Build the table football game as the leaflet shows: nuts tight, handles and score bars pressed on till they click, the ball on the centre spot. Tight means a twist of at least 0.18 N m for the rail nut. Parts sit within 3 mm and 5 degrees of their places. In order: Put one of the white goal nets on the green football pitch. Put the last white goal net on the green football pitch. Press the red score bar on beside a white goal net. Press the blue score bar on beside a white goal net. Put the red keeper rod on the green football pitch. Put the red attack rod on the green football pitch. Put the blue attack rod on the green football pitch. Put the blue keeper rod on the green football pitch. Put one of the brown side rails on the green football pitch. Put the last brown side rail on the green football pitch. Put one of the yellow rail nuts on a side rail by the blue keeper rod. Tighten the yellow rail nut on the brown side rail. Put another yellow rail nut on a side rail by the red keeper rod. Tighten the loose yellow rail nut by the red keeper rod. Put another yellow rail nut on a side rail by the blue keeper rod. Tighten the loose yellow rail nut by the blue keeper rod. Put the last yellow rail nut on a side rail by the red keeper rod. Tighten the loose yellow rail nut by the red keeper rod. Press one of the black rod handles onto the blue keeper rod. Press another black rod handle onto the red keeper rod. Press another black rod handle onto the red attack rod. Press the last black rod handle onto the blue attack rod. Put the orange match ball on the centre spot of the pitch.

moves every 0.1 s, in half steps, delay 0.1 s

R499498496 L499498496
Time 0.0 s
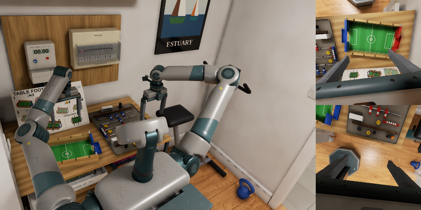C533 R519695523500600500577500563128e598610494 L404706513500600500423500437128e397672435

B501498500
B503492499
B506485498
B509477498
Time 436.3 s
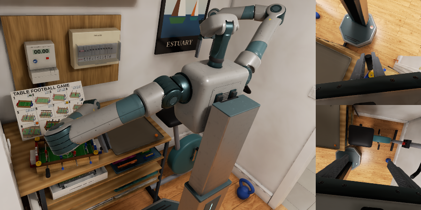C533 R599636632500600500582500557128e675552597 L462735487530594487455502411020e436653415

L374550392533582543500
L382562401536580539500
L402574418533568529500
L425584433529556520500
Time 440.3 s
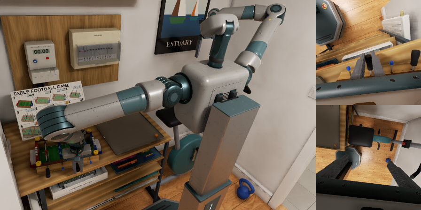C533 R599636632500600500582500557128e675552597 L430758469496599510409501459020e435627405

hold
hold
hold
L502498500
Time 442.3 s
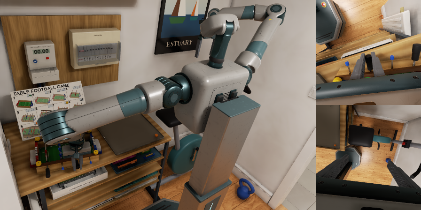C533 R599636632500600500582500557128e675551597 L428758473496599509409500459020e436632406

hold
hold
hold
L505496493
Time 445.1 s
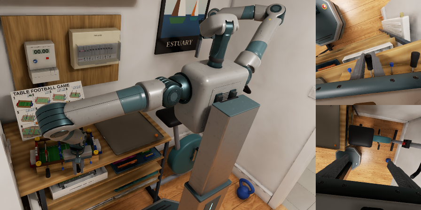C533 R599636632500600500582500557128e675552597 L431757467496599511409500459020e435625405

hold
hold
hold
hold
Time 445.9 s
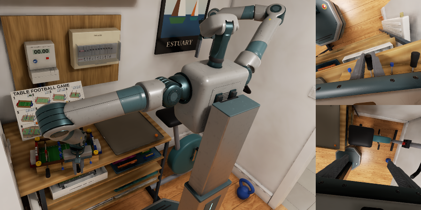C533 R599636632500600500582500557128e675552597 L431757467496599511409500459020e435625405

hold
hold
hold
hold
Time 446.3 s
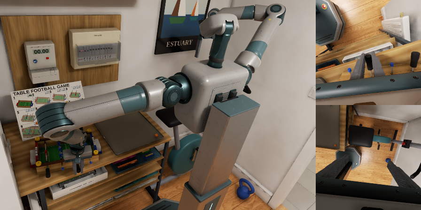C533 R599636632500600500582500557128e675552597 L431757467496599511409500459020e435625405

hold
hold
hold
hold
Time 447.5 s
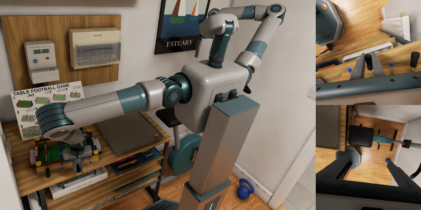C533 R599636632500600500582500557128e675552597 L431757467496599511409500459020e435625405

L494498515
L493498519
L494498515
hold
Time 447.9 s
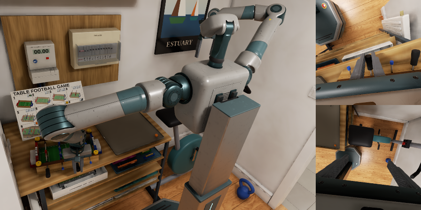C533 R599636632500600500582500557128e675552597 L430757469496599510409500459020e435627405

hold
L502498500500500500515
L504498499500500500513
hold
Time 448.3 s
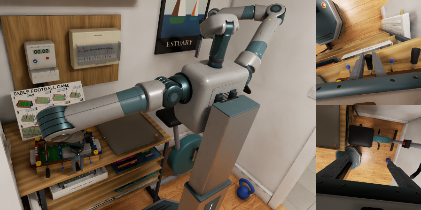C533 R599636632500600500582500557128e675551597 L429757470496599510409500459035e435628405

hold
hold
hold
hold
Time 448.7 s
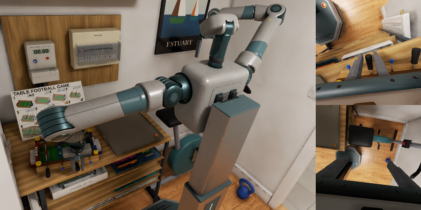C533 R599636632500600500582500557128e675552597 L429757470496599510409500459033e435628405

hold
hold
hold
hold
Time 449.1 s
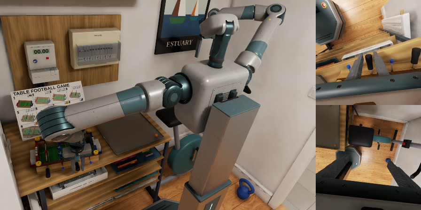C533 R599636632500600500582500557128e675552597 L430757470496599510409500459033e435628405

hold
hold
hold
hold
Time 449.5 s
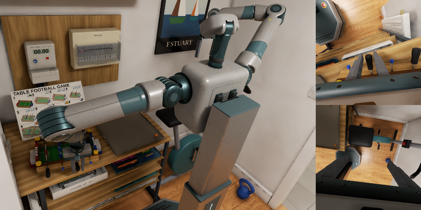C533 R599636632500600500582500557128e675552597 L429757470496599510409500459033e435628405

hold
hold
hold
hold
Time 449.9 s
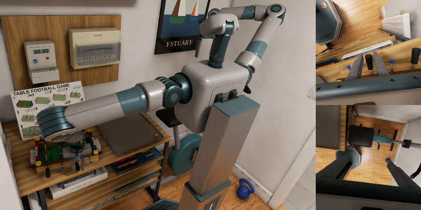C533 R599636632500600500582500557128e675552597 L429757470496599510409500459033e435628405

hold
hold
hold
hold
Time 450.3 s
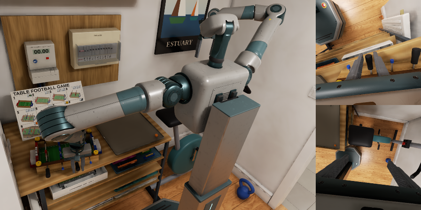C533 R599636632500600500582500557128e675552597 L429757470496599510409500459033e435628405

hold
hold
hold
hold
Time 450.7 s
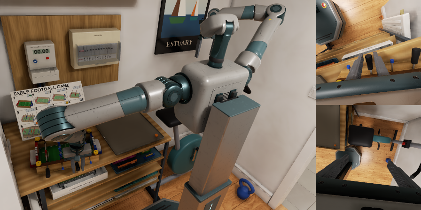C533 R599636632500600500582500557128e675552597 L429757470496599510409500459033e435628405

hold
L502482500
L502466500
L500446500
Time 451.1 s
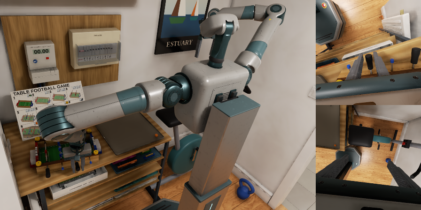C533 R599636632500600500582500557128e675552597 L430756470496599510409500459033e435628405

L503436504498496500500
L508440523493488497500
L513452547487476494500
L522466576480462487500
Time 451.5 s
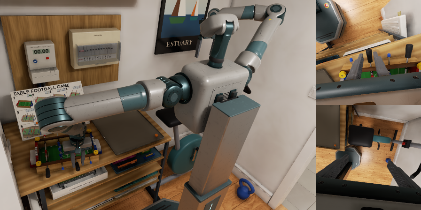C533 R599636632500600500582500557128e675551597 L430747472496600508410500456033e434620406

L529474599475452484500
L536480618472442478500
L541482633472436474500
L547484649471432468500
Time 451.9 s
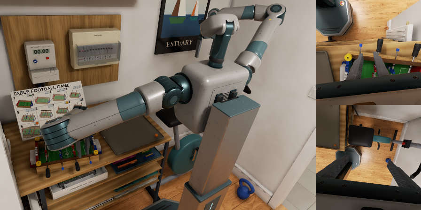C533 R599636632500600500582500557128e675551597 L434743488505600495426501433033e435642410

L551486658472430464507
L554488664476428461500
L554490668479428459500e506586671
L552492668485426458500e506558655
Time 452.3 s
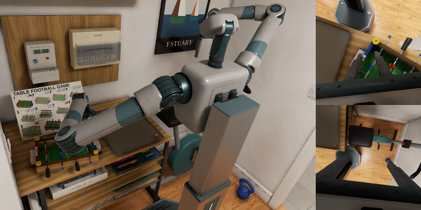C533 R599636632500600500582500557128e675551597 L440742511526596488454501411040e436671435

L550492670491426457500
L549494673495426456500
L547494677501426455500
L544496679505424457500
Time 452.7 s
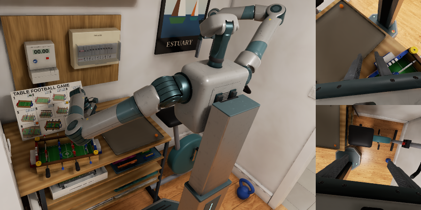C533 R599636632500600500582500557128e675552596 L449741542556583500500500400040e438681459

L542498680512424458500
L538500680516424459500
L534500681520424460500
L530502682524422462500
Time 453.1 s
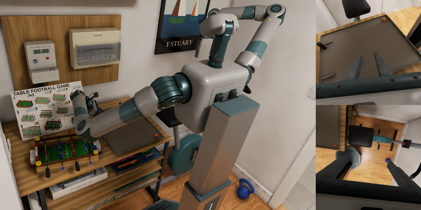C533 R599636632500600500582500557128e675552596 L456740572568567530541500409040e445689473

L528504680529422465500e589576541
L525506678534422469500
L521506677536422472500
L517508675539422476500
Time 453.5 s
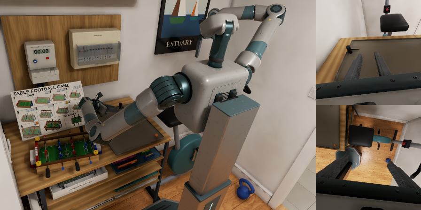C533 R599636632500600500582500557128e675551596 L461741603559545566575500433040e458700481

L512510672541422479500
L508516659540426484500
L505520639537432490500
L504526603527446494500
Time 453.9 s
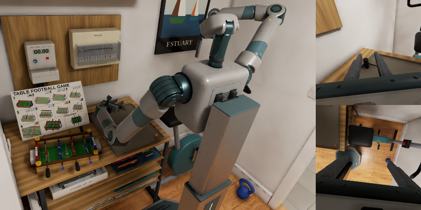C533 R599636632500600500582500557128e675551596 L464742631531521593595499468040e479711492

L502530566518460499500
L499526535510476500500
L496516513
hold
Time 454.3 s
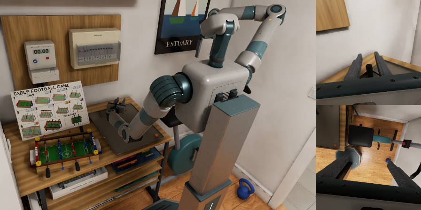C533 R600636632500600500582500557128e675551597 L465746643512510599599500488040e496713505

hold
hold
hold
hold
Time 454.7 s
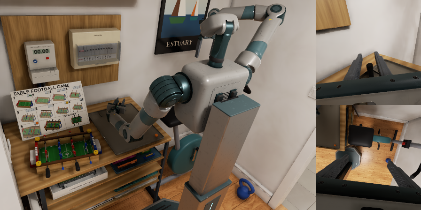C533 R599636632500600500582500557128e675551596 L464747643511510599599500489040e497713506

hold
hold
L497498494
hold
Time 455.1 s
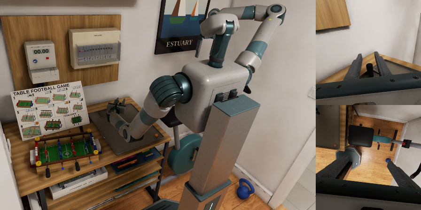C533 R599636632500600500582500557128e675551596 L464747643511510599599500489040e497713506

hold
hold
hold
hold
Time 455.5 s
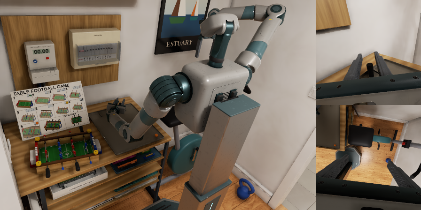C533 R599636632500600500582500557128e675551596 L464747643510510599599500489040e497713506

hold
hold
hold
hold
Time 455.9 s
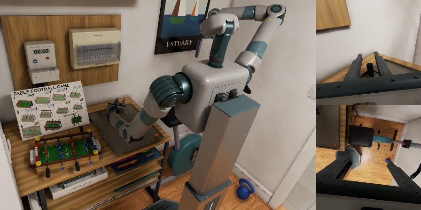C533 R599636632500600500582500557128e675551596 L464747643510510599599500489040e497713506

hold
hold
hold
L500506498500498500500
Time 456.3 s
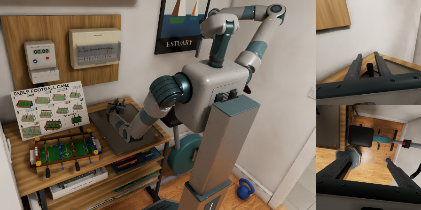C533 R599636632500600500582500557128e675551596 L464747643510510599599500489040e497713506

L500516498
L502528498
L502534498
L500534498
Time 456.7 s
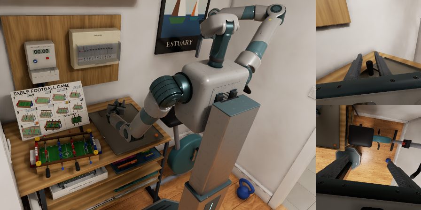C533 R599636632500600500582500557128e675551596 L464750643510510599600500490040e497713507

L500528498
L500516498
hold
L499500496
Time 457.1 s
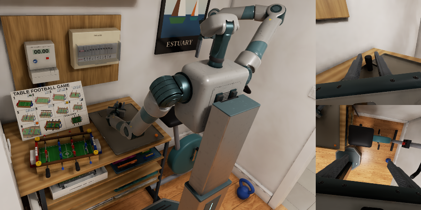C533 R599636632500600500582500557128e675551596 L464755643510510599600500490040e498711510

L499500496500500500460
hold
L499498496
hold
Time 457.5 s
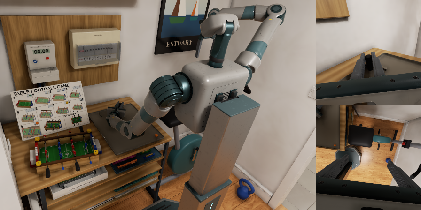C533 R599636632500600500582500557128e675551596 L464755643510510599600500490021e497711511

hold
hold
hold
hold
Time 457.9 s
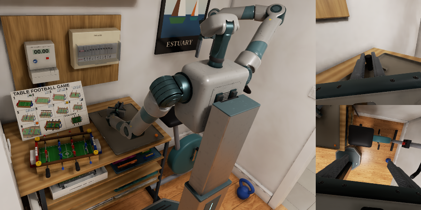C533 R599636632500600500582500557128e675551597 L464755643510510599600500490021e497711511

hold
hold
hold
hold
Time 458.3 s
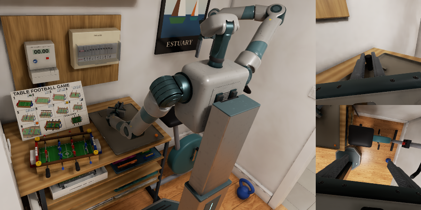C533 R599636632500600500582500557128e675551596 L464755643510510599600500490021e497711511

hold
hold
hold
hold
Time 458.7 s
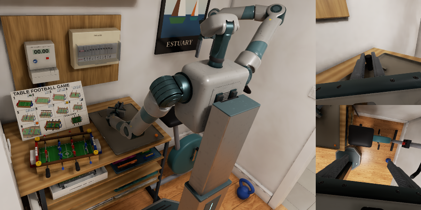C533 R599636632500600500582500557128e675551596 L464755643510510599600500490021e497711511

hold
hold
hold
hold
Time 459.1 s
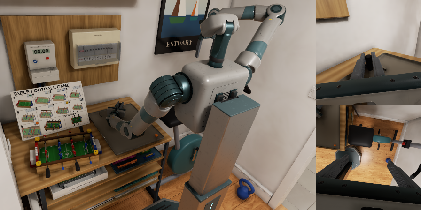C533 R599636632500600500582500557128e675551597 L464755643510510599600500490021e497711511

hold
hold
hold
hold
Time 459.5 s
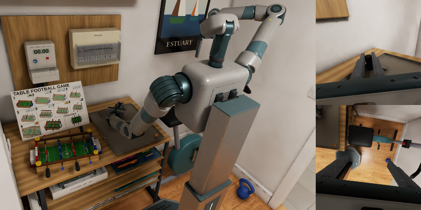C533 R599636632500600500582500557128e675551597 L464755643510510599600500490021e497711511

hold
hold
hold
hold
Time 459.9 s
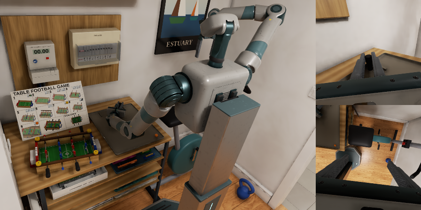C533 R599636632500600500582500557128e675551597 L464755643510510599600500490021e497711511

hold
hold
hold
hold
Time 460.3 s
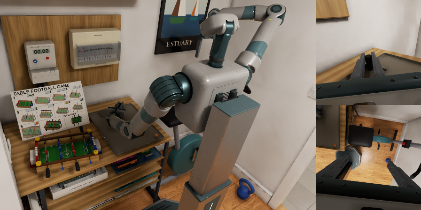C533 R599636632500600500582500557128e675551597 L464755643510510599600500490021e497711511

L500480498
L499460496
L495426495e498518460
L492402489498498500500e481520444
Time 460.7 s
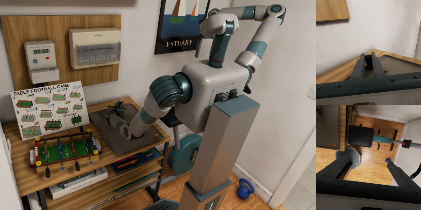C533 R599636632500600500582500557128e675551597 L464752643510511599600500490021e498712509

L480398477490496500500e457516430
L468404464486496500500e449510429
L456416450480494501500e452506439
L440428436472492500500e458502448
